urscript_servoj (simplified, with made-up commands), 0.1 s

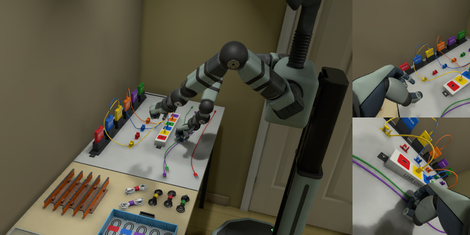R joints 94 -12 36 87 58 23 40, 488 -56 -2, 0 0 -100, 90 -44 0, 0, tips 15 34 91, 16 45 92, 5 36 63, -9 34 56. L joints 136 24 11 108 -7 4 -6, 557 156 224, -1 -45 -89, -100 0 1, 13, tips 13 -21 104, 13 -58 105, 5 -37 63, -8 -34 56. Torso joints 769. Base. Camera 216 1481 945, 18 -87 -46, -96 -25 10
right: servoj([1.6412, -0.2116, 0.6307, 1.5153, 1.0179, 0.3978, 0.7003])
right: rq_move(255)
right: set_thumb([0.015, 0.034, 0.091])
right: set_index([0.016, 0.045, 0.092])
right: set_middle([0.005, 0.036, 0.063])
right: set_ring([-0.009, 0.034, 0.056])
left: servoj([2.3720, 0.4184, 0.1865, 1.8873, -0.1153, 0.0738, -0.1013])
left: rq_move(213)
left: set_thumb([0.013, -0.021, 0.104])
left: set_index([0.013, -0.058, 0.105])
left: set_middle([0.005, -0.037, 0.063])
left: set_ring([-0.008, -0.034, 0.056])
set_torso([0.769])
set_base([0.000, 0.000, 0.0000])

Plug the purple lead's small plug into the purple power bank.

right: servoj([1.6375, -0.2121, 0.6296, 1.5141, 1.0142, 0.3956, 0.6970])
right: set_thumb([0.015, 0.038, 0.089])
right: set_index([0.016, 0.040, 0.090])
right: set_middle([0.005, 0.036, 0.061])
right: set_ring([-0.009, 0.034, 0.054])
left: servoj([2.3716, 0.4179, 0.1868, 1.8861, -0.1149, 0.0727, -0.1007])
left: rq_move(212)
left: set_index([0.012, -0.058, 0.106])
left: set_middle([0.005, -0.036, 0.062])
left: set_ring([-0.008, -0.033, 0.056])
set_base([0.000, 0.000, 0.0002])
